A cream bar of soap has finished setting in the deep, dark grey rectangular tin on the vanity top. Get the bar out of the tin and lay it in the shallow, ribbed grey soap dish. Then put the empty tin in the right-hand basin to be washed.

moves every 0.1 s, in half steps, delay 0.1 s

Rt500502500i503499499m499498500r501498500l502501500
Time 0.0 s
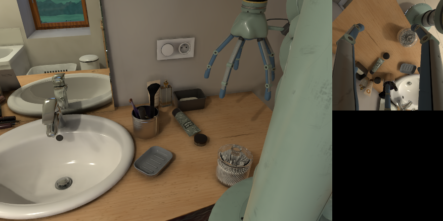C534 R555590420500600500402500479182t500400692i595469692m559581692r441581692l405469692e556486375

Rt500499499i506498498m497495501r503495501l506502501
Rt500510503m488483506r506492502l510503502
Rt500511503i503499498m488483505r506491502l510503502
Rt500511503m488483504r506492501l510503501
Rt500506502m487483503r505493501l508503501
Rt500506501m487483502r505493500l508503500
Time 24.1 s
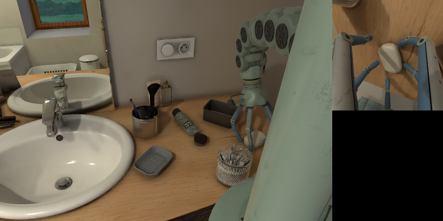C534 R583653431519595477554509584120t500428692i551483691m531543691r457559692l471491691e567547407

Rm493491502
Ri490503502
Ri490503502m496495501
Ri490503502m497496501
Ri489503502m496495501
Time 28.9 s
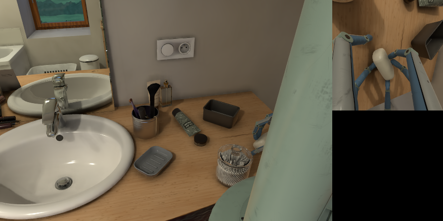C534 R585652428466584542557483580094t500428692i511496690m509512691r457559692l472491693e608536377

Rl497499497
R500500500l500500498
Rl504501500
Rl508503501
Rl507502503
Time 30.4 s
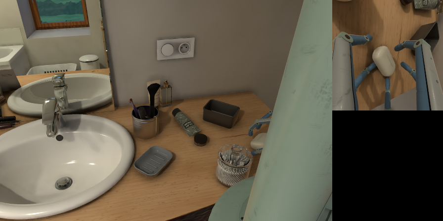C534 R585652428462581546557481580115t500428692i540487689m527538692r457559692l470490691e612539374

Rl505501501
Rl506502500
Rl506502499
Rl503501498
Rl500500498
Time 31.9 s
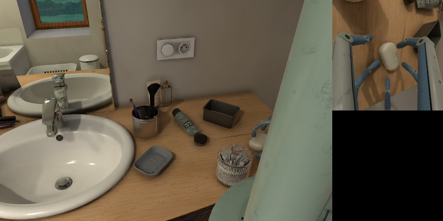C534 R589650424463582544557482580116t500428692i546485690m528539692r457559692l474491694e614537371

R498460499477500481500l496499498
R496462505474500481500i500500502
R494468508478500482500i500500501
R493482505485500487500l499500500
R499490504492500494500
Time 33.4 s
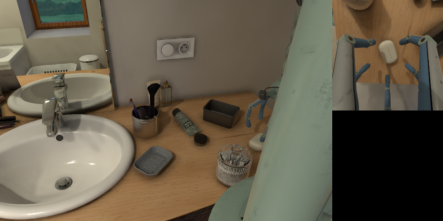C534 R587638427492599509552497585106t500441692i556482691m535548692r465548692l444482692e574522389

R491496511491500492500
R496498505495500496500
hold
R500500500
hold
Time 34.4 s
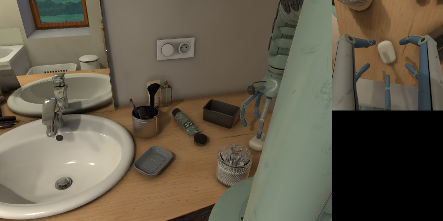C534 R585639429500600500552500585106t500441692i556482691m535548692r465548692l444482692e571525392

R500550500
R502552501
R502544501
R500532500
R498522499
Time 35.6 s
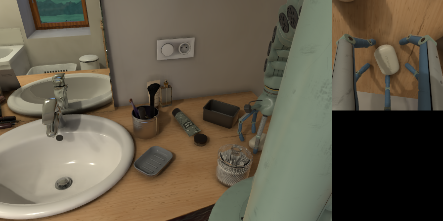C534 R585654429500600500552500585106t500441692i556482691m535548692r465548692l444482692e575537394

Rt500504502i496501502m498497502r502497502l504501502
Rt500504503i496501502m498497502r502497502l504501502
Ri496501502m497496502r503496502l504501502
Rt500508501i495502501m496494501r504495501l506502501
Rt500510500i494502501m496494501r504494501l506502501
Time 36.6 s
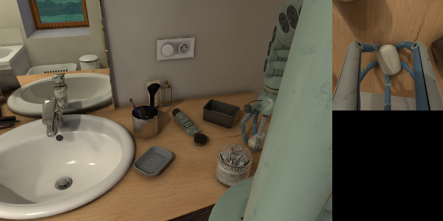C534 R585654429500600500552500585078t500457696i541487695m525535695r471539695l463488695e575537394

hold
R502496501
R502492501
R500482500
R498472499
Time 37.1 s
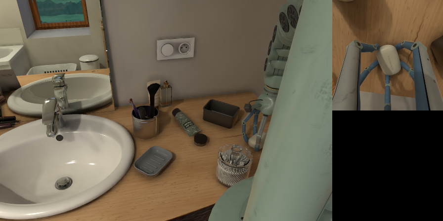C534 R585653429500600500552500585077t500457695i540487695m525535695r471539695l471491694e575536394

R500458500
R500448500
R500446500
R500450500
R500462503
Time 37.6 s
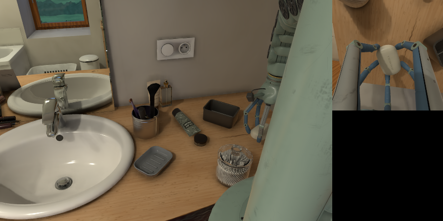C534 R585642428500600500552500585077t500457695i540487695m525535695r471539695l471491694e572528393

R500476503
R500488500
hold
R498500499
hold
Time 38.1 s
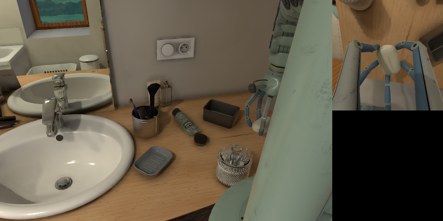C534 R586636429500600500552500585077t500457695i540487695m525535695r471539695l471491694e571523392

R498498499
R494488498500498500500
R485476496
R471460491500496500500e465472486
R453448488e446462481
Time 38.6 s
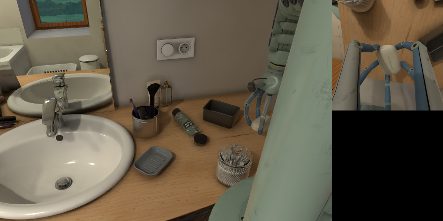C534 R584634428500600500551500586077t500457695i540487695m525535695r471539695l471491694e569521391

R436442484498496499500e428458480
R421444479497494500500e419456475
R410454478499492502500
R401468473499492502500
R396484472497494500500
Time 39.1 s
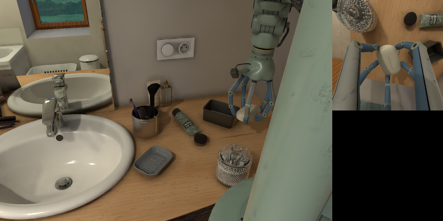C534 R566620424500600501547499588077t500457695i540487695m525535695r471539695l471491694e549510384

R394494472498494499500
R394504472500494500500
R394512472499492502500
R395518473497492500500
R396522472499494502500
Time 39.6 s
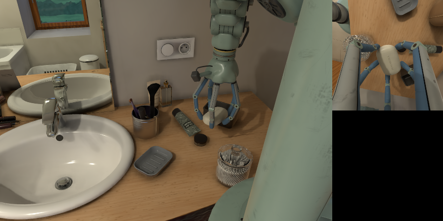C534 R537619416500600501541499591077t500457695i540487695m525535695r471539695l471491694e525509376

R396526472499494502500
R399530474499494502500
R398534476499492502500e440518485
R402538474500494500500
R414536476500494500500
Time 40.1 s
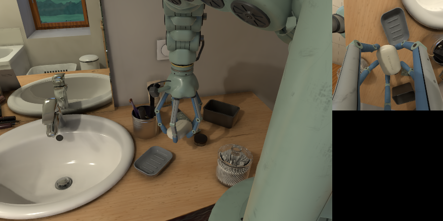C534 R509627409500600500535500594077t500457695i540487695m525535695r471539695l471491694e506514369

R427530479500496503500
R447520485500496503500
R465512492e483504502
R483506499e494498508
hold
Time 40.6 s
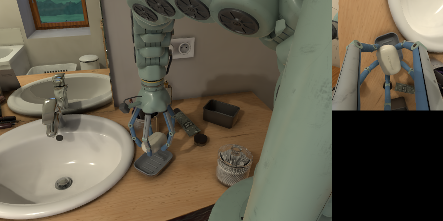C534 R492634404501600500532500595077t500457695i540487695m525535695r471539695l471491694e497519366

hold
hold
hold
hold
R500506500
R500514500
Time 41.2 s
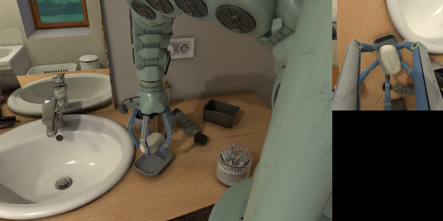C534 R491635404500600500532500595077t500457695i540487695m525535695r471539695l471491694e497519367

R501524498
R501534498
R501542498502498501500
R502546501
R502540501e498520522
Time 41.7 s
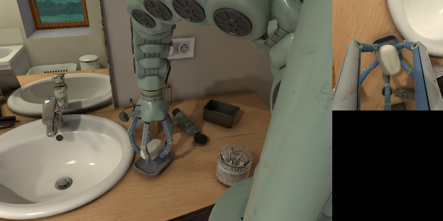C534 R491642404500600500531500595077t500457695i540487695m525535695r471539695l471491694e496524369

R503534500
R501526498
R501516498
R500510500
R500506500l507502500
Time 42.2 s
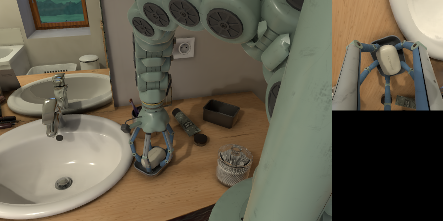C534 R492651404499600500531500595077t500457695i540487695m525535695r471539695l472491694e496529373

Rl506502500
Rl505502500
Rl503501500
Ri497500500m497498500r502499500
Ri497501499m497496499r501501500
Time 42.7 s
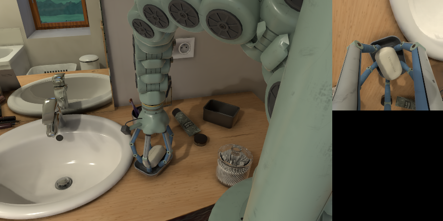C534 R492652404500600500531500595068t500460695i535489694m523532695r476533695l477493694e496530374

hold
Rt500491500i508497500m505507500r498503500l496499499
Rr497503500
R500500500t500491500m507509501r498502500l496499499
Rt500491499i501500500m503504501l496499499
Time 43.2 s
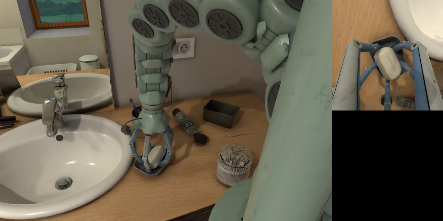C534 R492651404500600501531500595078t500453695i540487694m525535695r474536695l475492694e496530374

Ri499500501r501498500l496499499
Rt500491499i498501501l496499499
Rt500489500i497501501l496499499
Rt500488500m501502500r501498500l496499499
Rt500489500i500500499m500500499l496499499
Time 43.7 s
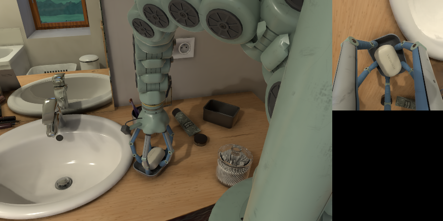C534 R492651404499600501531500595083t500447693i539487695m527537695r474536695l473491691e496530374

Rt500492501i502499499m499499499l496499500
hold
hold
Ri504499501m500500501r499501500l504501502
R500500497i506498501
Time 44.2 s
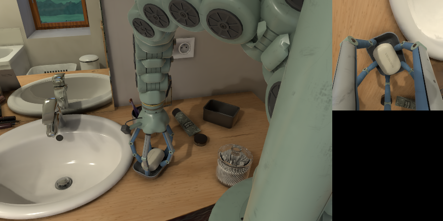C534 R492651404499600500531500595084t500442694i538488694m526536694r475535695l469490691e496530374

R500496497i507498501r499502499
R498488499t500495500i509497501r498502499l504501500
R498478499t500498500m499499500l503501498
R498466499t500502500r500500501l501500498
R500454500i497501499m499499499l499500498
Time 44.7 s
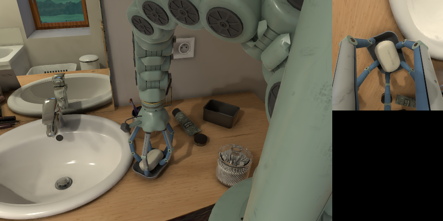C534 R492649404499600501531500595089t500438694i546485695m526536695r473537694l474492692e496527372

R500450500m501501498r500499499l497499500
R499452502i498501498m503503498r499501498
R499460502498500499500m502503498r498503498
R500472500i500500498m501501498r499501498
R502486501i499500498
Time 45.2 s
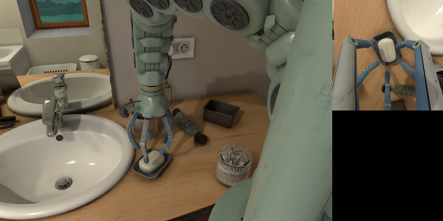C534 R492636404500600501531499595089t500441694i543486694m527537693r473537693l472491691e496519368

Ri498501498
R500500500
hold
hold
R507490501500502500500t500501497i514495500m507510500r493510500l473491501
R519476502502502501500t500496497i519494500m510514500r489514500l467489501
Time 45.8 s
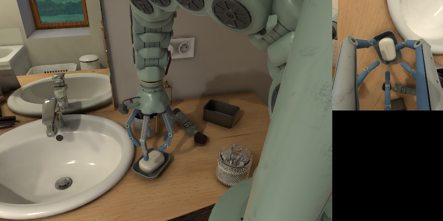C534 R492634404500600500531500595089t500441694i541487691m527537692r473537692l472491691e497517368

R533460507502504501500t500490498i522493500m512517500r488517500l467489500
R545450511504504501500t500485500i519494500m511515500r489515500l478493499
R562444520506506499500t500483500i517494500m511515500r489515500l482494499
R576444527504508501500t500484500i515495500m509513500r491513500l485495500
R582454542504508501500
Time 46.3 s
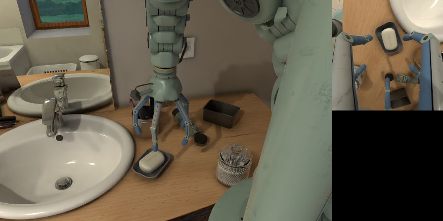C534 R502624406498600503535497594137t500425692i571477692m544560692r456560692l429477692e503508366

R585468551504506498500
R584482559504506498500
R584494564504508501500
R582506570506508502500t500501500
R576512575507506501500
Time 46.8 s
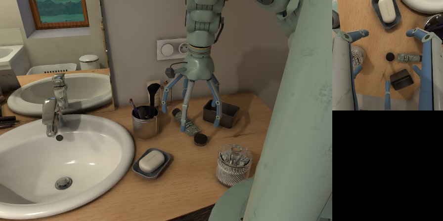C534 R522616419498600507540495591156t500415692i580474692m549568692r451568692l420474692e522503376

R573518575507506501500
R569524580507508501500
R565528582509508502500
R559532585509508502500
R554534588509506502500
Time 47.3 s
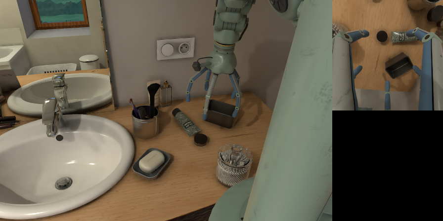C534 R544621442497599512547491588155t500416692i580474692m549568692r451568692l420474692e542511391

R546538589507506504500
R536536579507506504500
R527532568507506504500
R518524551506504502500
R510516532504502501500e521536512
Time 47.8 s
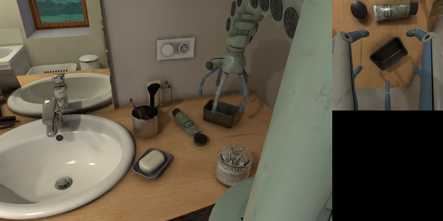C534 R556630464495599516552488584155t500416692i580474692m549568692r451568692l420474692e560529404

R504506517
hold
hold
R497500500
hold
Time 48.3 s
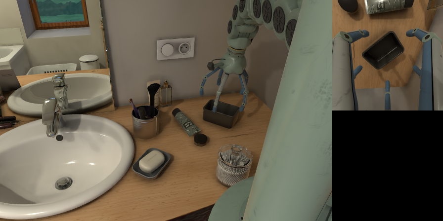C534 R558632468495598518553487584155t500416692i580474692m549568692r451568692l420474692e563534406

hold
R497500500
R496500502
hold
hold
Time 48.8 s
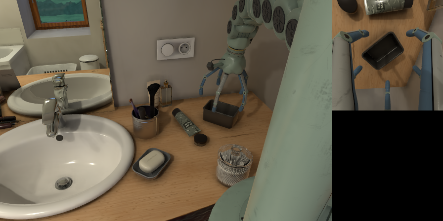C534 R557632468495598518553487584155t500416692i580474692m549568692r451568692l420474692e563534406

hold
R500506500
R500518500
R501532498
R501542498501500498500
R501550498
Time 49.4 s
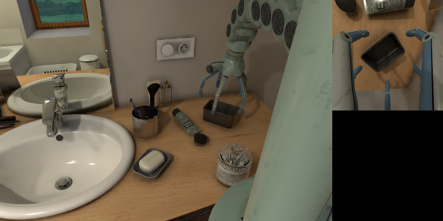C534 R557636468495598518553487584155t500416692i580474692m549568692r451568692l420474692e563536407

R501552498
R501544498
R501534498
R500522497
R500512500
